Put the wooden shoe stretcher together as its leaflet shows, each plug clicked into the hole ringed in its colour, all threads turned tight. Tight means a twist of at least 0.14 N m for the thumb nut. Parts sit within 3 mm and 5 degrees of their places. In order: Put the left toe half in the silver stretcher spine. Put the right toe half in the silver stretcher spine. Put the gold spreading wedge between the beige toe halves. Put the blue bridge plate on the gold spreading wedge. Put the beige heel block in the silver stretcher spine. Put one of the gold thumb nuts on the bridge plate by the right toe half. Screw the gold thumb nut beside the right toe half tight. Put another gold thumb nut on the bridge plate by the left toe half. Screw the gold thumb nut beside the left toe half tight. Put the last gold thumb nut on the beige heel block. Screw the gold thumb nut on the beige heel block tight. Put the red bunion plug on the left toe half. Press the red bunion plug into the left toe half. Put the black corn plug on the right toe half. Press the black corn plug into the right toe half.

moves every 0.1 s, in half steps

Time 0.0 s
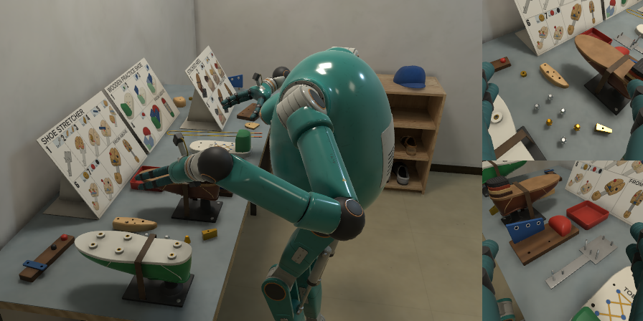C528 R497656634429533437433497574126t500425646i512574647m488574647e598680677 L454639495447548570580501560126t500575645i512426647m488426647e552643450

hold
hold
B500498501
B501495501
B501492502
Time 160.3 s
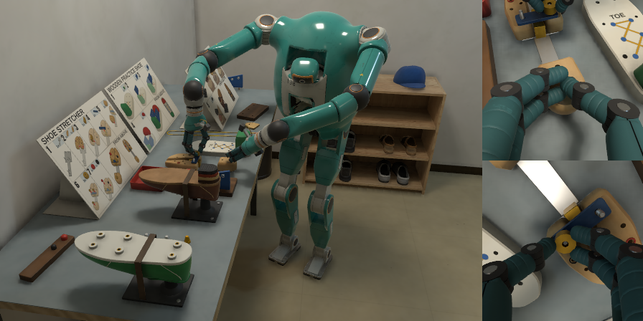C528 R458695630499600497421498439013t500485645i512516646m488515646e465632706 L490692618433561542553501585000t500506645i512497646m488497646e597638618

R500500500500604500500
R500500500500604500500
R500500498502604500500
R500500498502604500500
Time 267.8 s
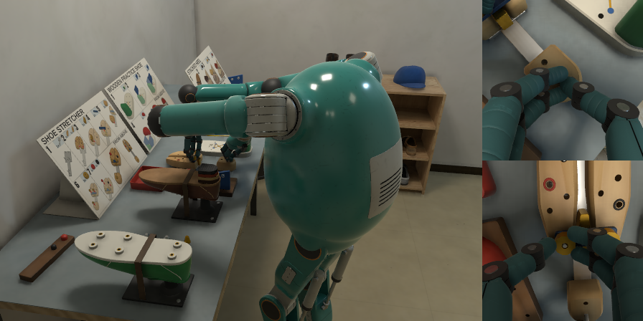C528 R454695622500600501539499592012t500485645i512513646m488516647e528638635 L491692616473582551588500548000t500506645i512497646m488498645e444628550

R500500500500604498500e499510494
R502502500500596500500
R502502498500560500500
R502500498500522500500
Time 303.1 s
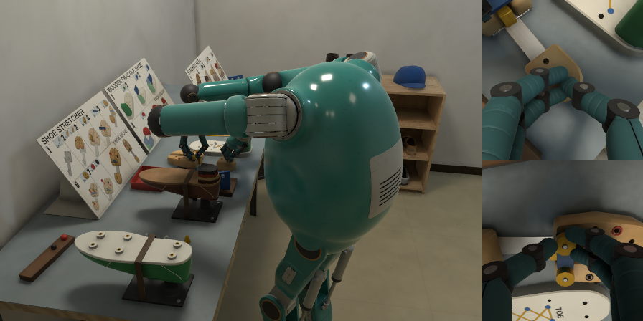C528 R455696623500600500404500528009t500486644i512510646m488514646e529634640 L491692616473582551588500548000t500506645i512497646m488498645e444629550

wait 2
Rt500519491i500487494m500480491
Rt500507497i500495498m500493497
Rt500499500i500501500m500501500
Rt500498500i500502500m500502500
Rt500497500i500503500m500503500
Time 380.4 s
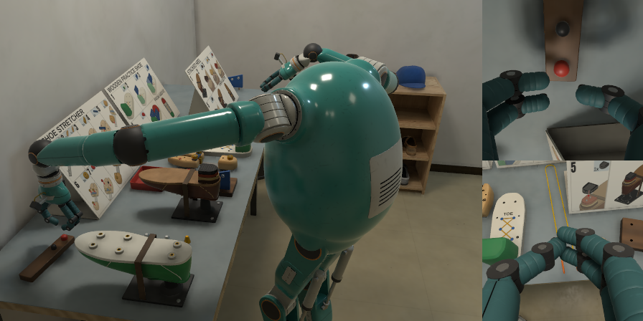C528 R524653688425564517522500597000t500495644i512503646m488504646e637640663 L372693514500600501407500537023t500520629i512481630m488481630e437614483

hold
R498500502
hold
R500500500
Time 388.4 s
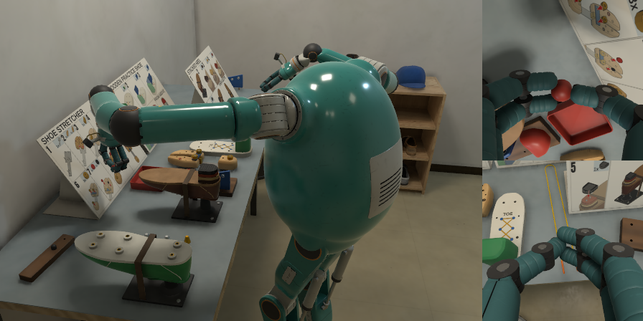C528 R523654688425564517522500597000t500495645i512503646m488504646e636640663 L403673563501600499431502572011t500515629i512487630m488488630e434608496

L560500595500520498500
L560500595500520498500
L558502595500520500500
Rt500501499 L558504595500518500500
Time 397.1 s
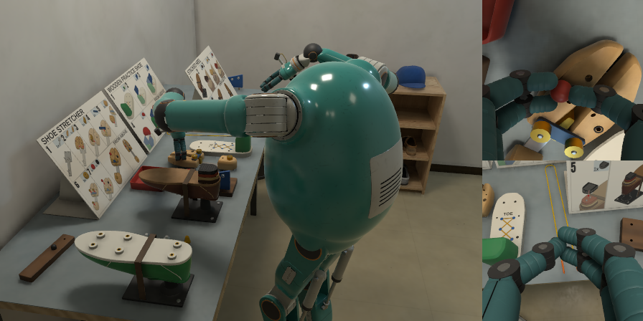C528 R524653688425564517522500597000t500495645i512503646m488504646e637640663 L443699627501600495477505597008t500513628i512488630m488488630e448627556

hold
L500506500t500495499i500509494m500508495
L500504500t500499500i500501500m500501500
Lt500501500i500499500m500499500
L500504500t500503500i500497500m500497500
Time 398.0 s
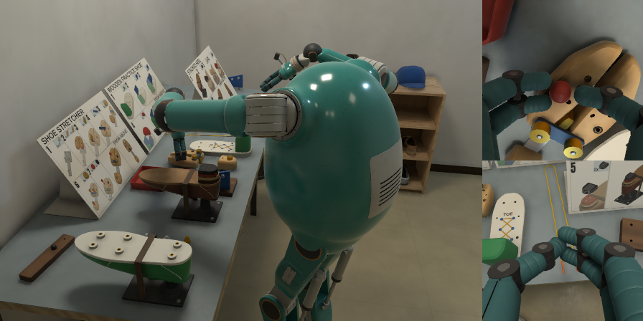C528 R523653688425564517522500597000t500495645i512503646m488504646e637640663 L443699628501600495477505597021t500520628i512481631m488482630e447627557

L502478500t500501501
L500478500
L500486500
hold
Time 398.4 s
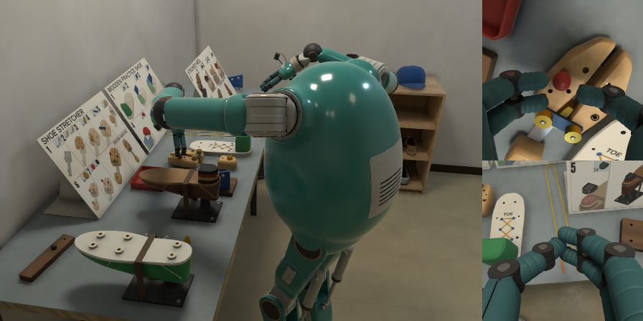C528 R523653688425564517522500597000t500495645i512503646m488504646e637640663 L443694628501600495477505597024t500521629i512480631m488480630e447625556

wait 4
L500502500
L500504500
hold
hold
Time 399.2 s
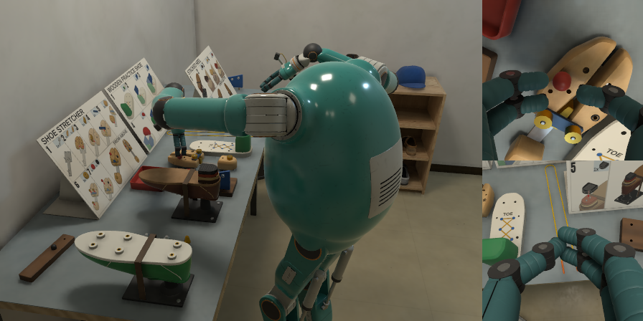C528 R523653688425564517522500597000t500495645i512503646m488504646e637640663 L443695628501600495477505597024t500521629i512480631m488480630e447625556

hold
Lt500499500i500501500
L498500500501500506500t500494500i500505500m500505500
L496498498499500512500
L496496498497500514500i500505500
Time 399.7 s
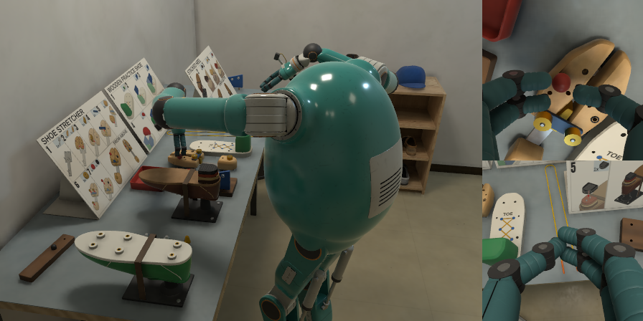C528 R523654688425564517522500597000t500495645i512503646m488504646e637640663 L442694627497600495477504597017t500517629i512483631m488483630e447624556

L496496498497500514500t500498500i500505500m500505500
L496498500499500514500t500498500i500505500m500504500
L496498500500500516500t500497500i500505500m500505500
L496496498498500516500t500497500i500505500m500505500
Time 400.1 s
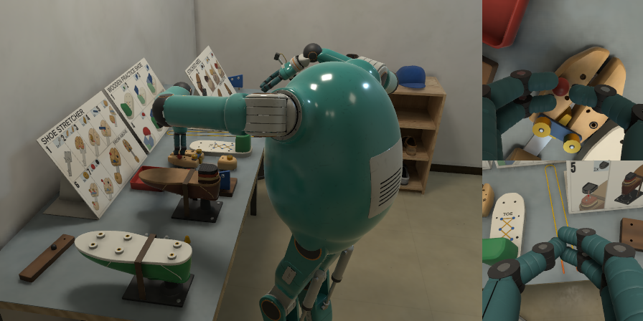C528 R523654688425564517522500597000t500495645i512503646m488504646e637640663 L441694627486599494477502597009t500514629i512489631m488488630e447623557

L496496498497502514500t500496500i500505500m500505500
L496498498497502514500t500496500i500505500m500505500
L496498498498500516500t500496500i500504500m500505500
L496496500498500516500t500496500i500503500
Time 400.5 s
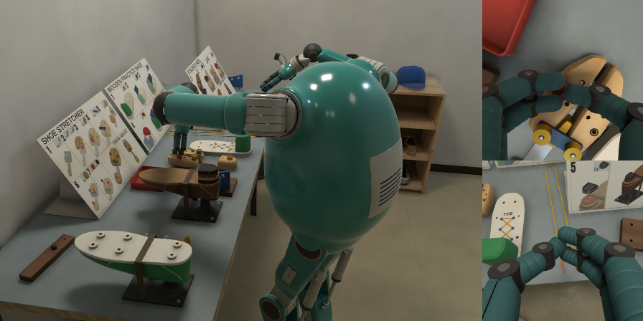C528 R523654688425564517522500597000t500495645i512503646m488504646e637640663 L440693627474596493477501597000t500509630i512494631m488494630e447622558

L496498500497500514500t500496500
L498504498499500510500t500497498i500504498m500503499
L500510498501500506500t500492494i500508495m500507496
Lt500487490i500511492m500511493
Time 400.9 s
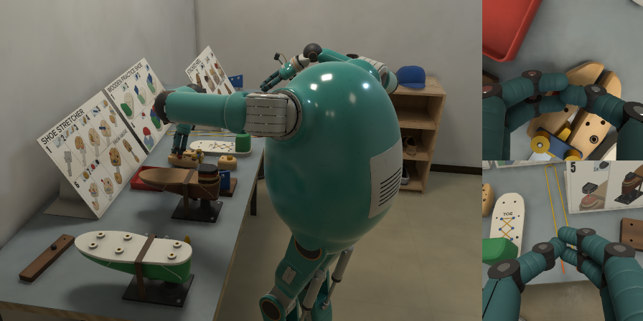C528 R523654688425564517522500597000t500495645i512503646m488504646e637640663 L439693627467594492477500597000t500506628i512497630m488497630e448621559

L500504500t500491493i500508495m500508495
Lt500497498i500503499m500503499
Lt500501501i500499501m500499501
Lt500502501i500498501m500498501
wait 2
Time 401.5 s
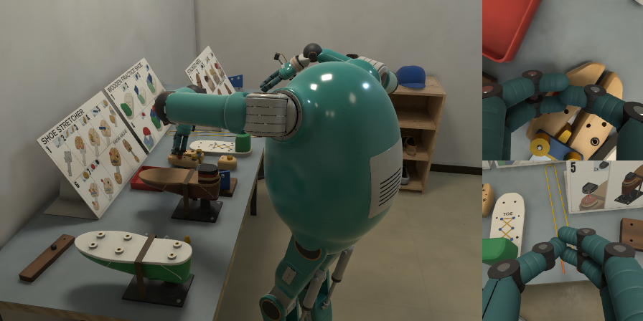C528 R523654688425564517522500597000t500495645i512503646m488504646e637640663 L439694627467594493477500597000t500506628i512497630m488497630e448622559

L500502500
L498506498
L498508498m500501500
Li500501500
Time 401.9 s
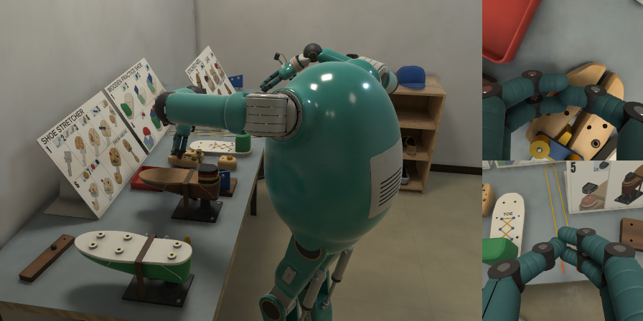C528 R524654688425564517522500597000t500495645i512503646m488504646e637640663 L439694627467594493477500597000t500506628i512497630m488497629e448622559

L500506502
L500508502t500499500
L500508504
L498510504
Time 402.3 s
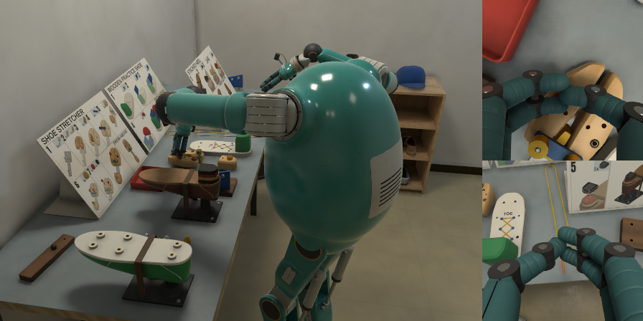C528 R524654688425564517522500597000t500495645i512503646m488504646e637640663 L439695627467594493477500597000t500506628i512497630m488498628e448622559

L498512502
L498514498
L500516496
L500516496t500500501
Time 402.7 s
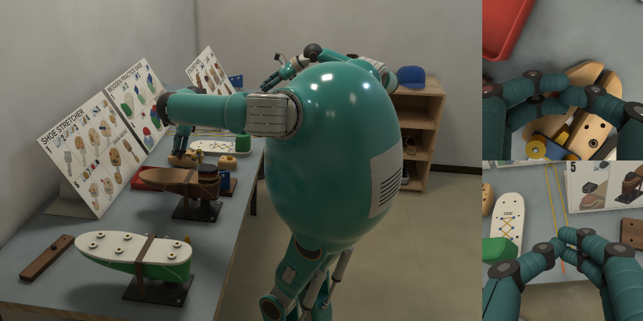C528 R524654688425564517522500597000t500495645i512503646m488504646e637640663 L439695628467594493477499597000t500506628i512497630m488499627e449623559

L498516498m500498503
L498518498
L496520498t500500501
hold
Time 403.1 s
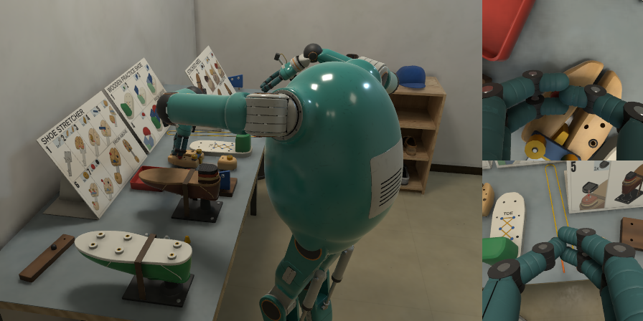C528 R524654687425564517522500597000t500495645i512503646m488504646e636640663 L439695628467594493477499597000t500506628i512497630m488498627e449623560

L496520496t500501501
hold
L498520496
Lm500498504
hold
Lm500497504
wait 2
L495520494
hold
L497520492
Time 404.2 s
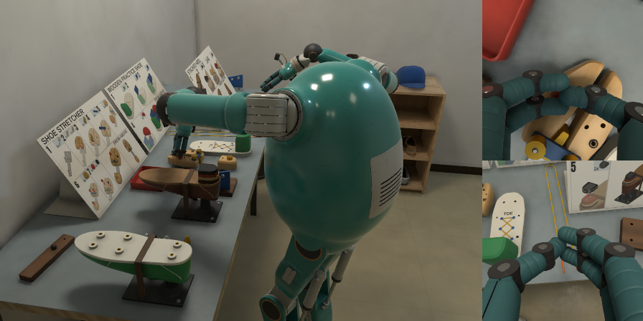C528 R524654688425564517522500597000t500495645i512503646m488504646e637640663 L439696628467594493478499597000t500506627i512497630m488499626e448623559

Lt500501501
L497520490
hold
L497518490t500501502
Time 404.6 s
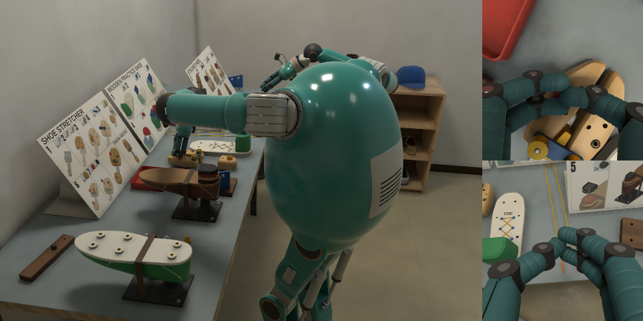C528 R524654688425564517522500597000t500495645i512503646m488504646e637640663 L439696627467594493477499597000t500506627i512498630m488499626e448623559

hold
hold
hold
hold
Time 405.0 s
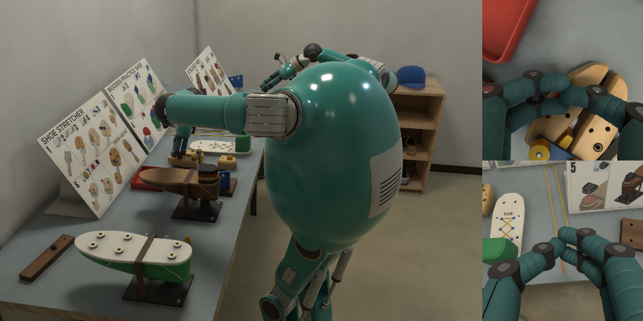C528 R524653688425564517522500597000t500495645i512503646m488504646e637640663 L439696626467594493477499597000t500507627i512498630m488499627e448623558

hold
L500502496t500502501i500499500m500495503
L500490496t500507502i500493501m500489504
L500478498t500514503i500487501m500483504
L500470500t500514501i500484501m500484502
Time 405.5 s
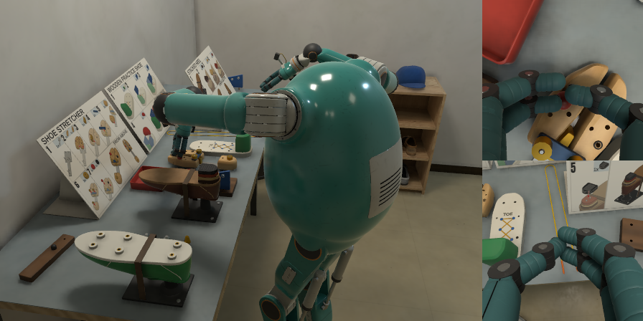C528 R523653688425564517522500597000t500495645i512503646m488504646e637640663 L439694626467594493477500597005t500513629i512492630m488490630e447622558

L500472500
L500480500t500504499
L500490500
hold
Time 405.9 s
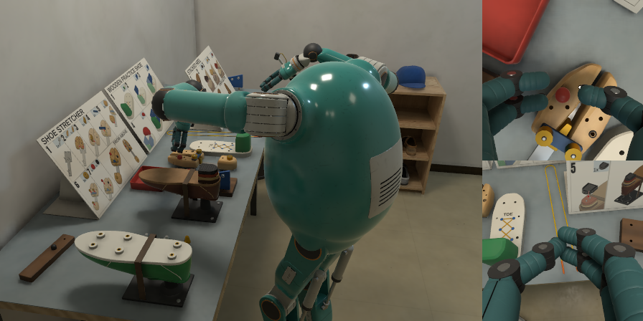C528 R523653688425564517522500597000t500495645i512503646m488504646e637640663 L439689626467594493477499597026t500522629i512481631m488479631e446619558

Lt500499501
L502502500m500501500
hold
Lt500499500
L500502500
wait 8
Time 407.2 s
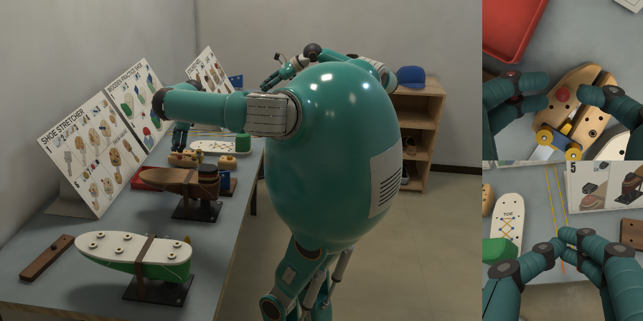C528 R523653688425564517522500597000t500495645i512503646m488504646e637640663 L439689626467594493477500597024t500521630i512480631m488480631e447619558

hold
hold
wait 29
L498478498512500497500t500497500i500502500m500503500
L496452496525500493500t500497498i500503498m500503498
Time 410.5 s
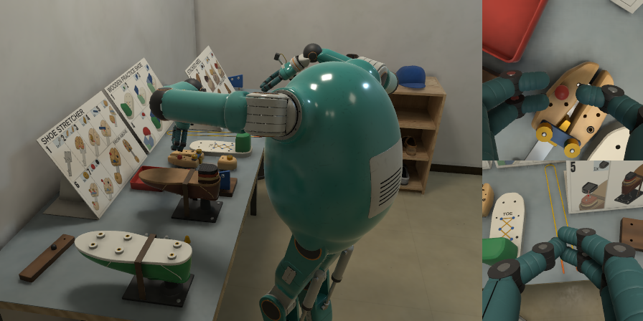C528 R524654688425564517522500597000t500495645i512503646m488504646e637640663 L439686626468595498477494597022t500520630i512481631m488481631e445618556

L491430491535500490500t500498500i500502500m500502500
L488424483543502488500t500496498i500504499m500503499
L477426466547500489500t500501501i500500501m500499501
L465436449547498491500t500501500m500500501
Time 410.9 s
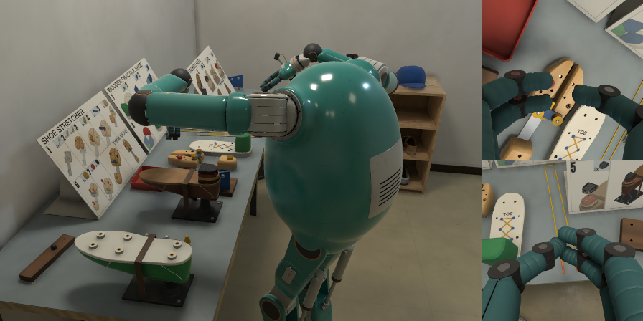C528 R524654688425564517522500597000t500495645i512503646m488504646e637640663 L435670621475593529476466591018t500518629i512483630m488483630e435613535

L453448432548498493500
L444460419546496495500
L439472412542494500500
L437482410538492502500e523480351
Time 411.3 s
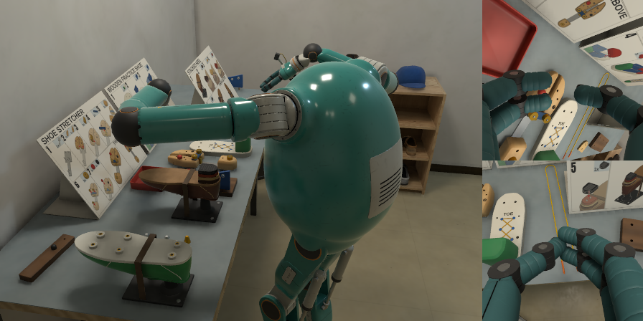C528 R523654688425564517522500598000t500495645i512504646m488504646e637640663 L424662605476579556472439574019t500519629i512483631m488483631e433611501

L437486410533490505500e533472370
L439488410527488505500e537468392
L441494409521484506500e539466410
L441496409515482507500
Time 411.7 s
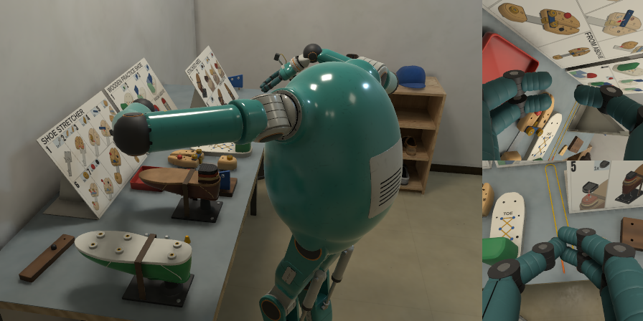C528 R523654688425564517522500597000t500495645i512503646m488504646e637640663 L410660586467566567468425558019t500519629i512483631m488483631e440604476

L441492409507482505500
L442498407500482504500
L444498407500480504500
L446500405498478504500
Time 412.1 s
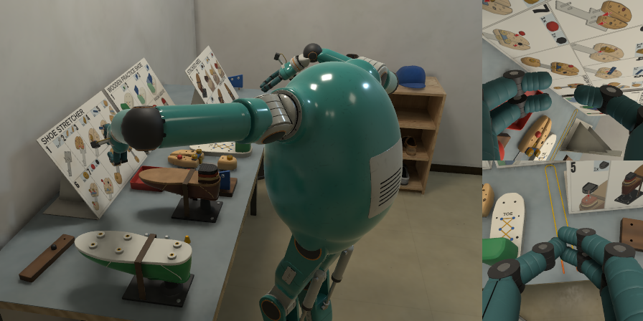C528 R523654688425564517522500597000t500495645i512503646m488504646e637640663 L398659566456564563462423552019t500519629i512483631m488483631e449596465

L448502405496478502500
L450504404496480500500
L452504402494480499500
L456506402491478495500
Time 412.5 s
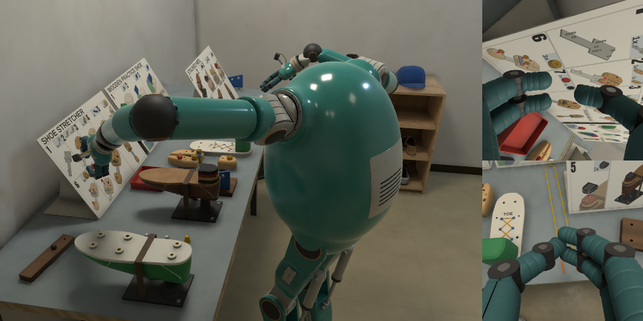C528 R523654688425564517522500597000t500495645i512503646m488504646e637640663 L388660547448566554456425549019t500519629i512483631m488483631e455588460

L456508402487476489500
L456512404482478486500
L456516404480478480500
L458520406479478474500
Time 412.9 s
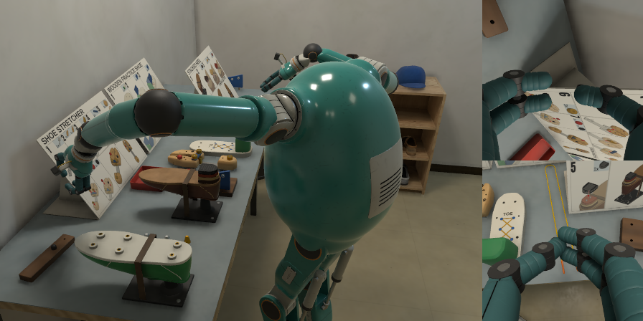C528 R524654688425564517522500597000t500495645i512504646m488504646e637640663 L377663523448579534438438548019t500519629i512483631m488483631e458585458

L459530412479478466500
L462540417478480462500
L469558433480482460500
Re498500500 L475572448482482458500e446570546
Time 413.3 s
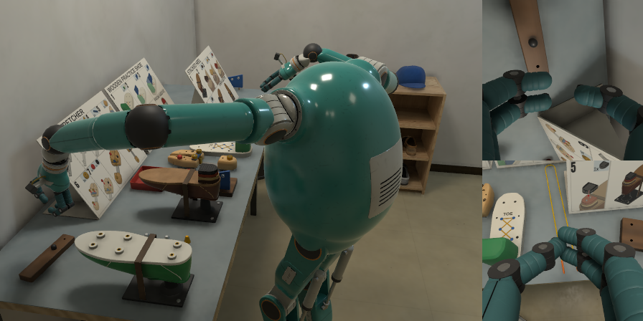C528 R523654688425564517522500597000t500495645i512504646m488504646e637640663 L370672508466593517420462546019t500519629i512483631m488483631e451594462

L483582470484482457500
L488582485484484459500
L497576494484488465500
L500558498489490473500
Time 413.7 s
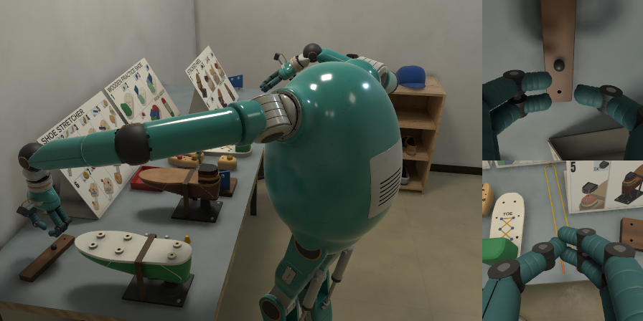C528 R523654688425564517522500597000t500495645i512504646m488504646e636640663 L368689503494600503408493539019t500519629i512483631m488483631e440611477

L500532500494494484500
L500512500
hold
hold
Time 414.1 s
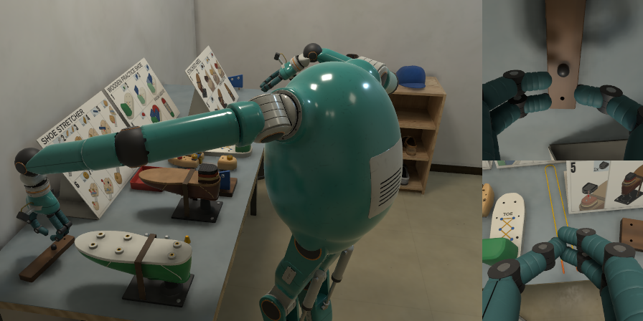C528 R524653688425564517522500597000t500495645i512504646m488504646e636640663 L368693503501600501407501537019t500519629i512483631m488483631e438615483

hold
hold
L498498500
hold
L500498500
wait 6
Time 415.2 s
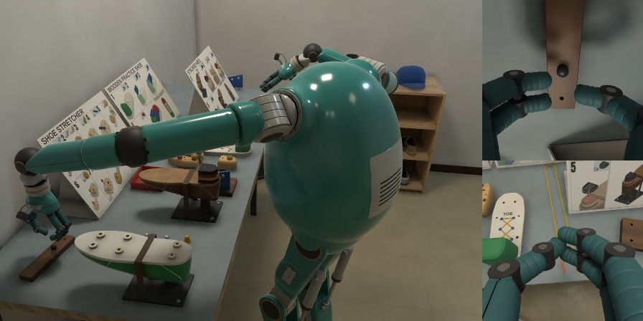C528 R523654688425564517522500597000t500495645i512504646m488504646e637640663 L368693503501600501407500537019t500519629i512483631m488483631e438615483

L500514500498500500500
L498530498
L498542498
L500544498
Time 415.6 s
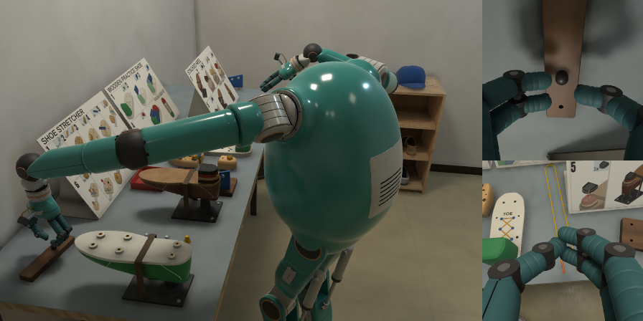C528 R524654688425564517522500597000t500495645i512504646m488504646e636640663 L368697503501600500407501537019t500519629i512483631m488483631e437618485

L500538500
L500528500
L500514500
L500506500
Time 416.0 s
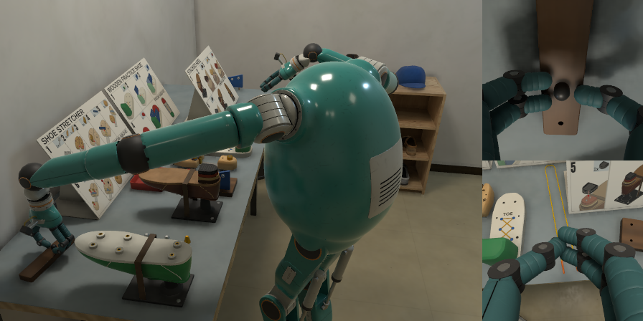C528 R524654688425564517522500597000t500495645i512503646m488504646e636640663 L368704503501600500407501537019t500519629i512483631m488483631e437622487

L500504500
hold
Lt500499501m500499500
hold
L500500502
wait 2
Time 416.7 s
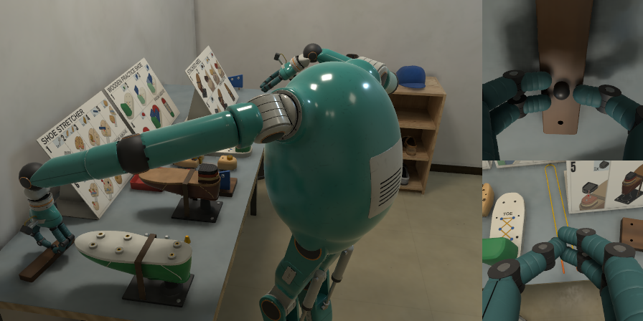C528 R523654688425564517522500597000t500495645i512504646m488504646e636640663 L368704503501600500407501537019t500518630i512482631m488482630e437622487

L500500500
L500502500t500501500
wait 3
Lt500495500i500505500m500505500
L500502500
Li500505500m500505500
